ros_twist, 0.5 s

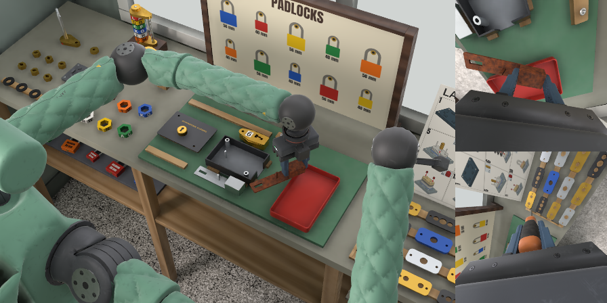R 571 -698 281, 44 0 -90, -75 -55 -36, 29. L 623 -415 84, -1 0 -100, 85 -53 0, 48. Camera -283 -877 1361, 52 39 -76, 54 -84 -6

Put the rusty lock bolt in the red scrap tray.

right_twist: {linear: {x: 0.000, y: 0.000, z: 0.000}, angular: {x: 0.00, y: 0.00, z: 0.00}}
right_gripper: {position: 0.001}
left_twist: {linear: {x: 0.019, y: -0.092, z: -0.014}, angular: {x: 0.00, y: 0.00, z: 0.98}}
left_gripper: {position: 0.038}
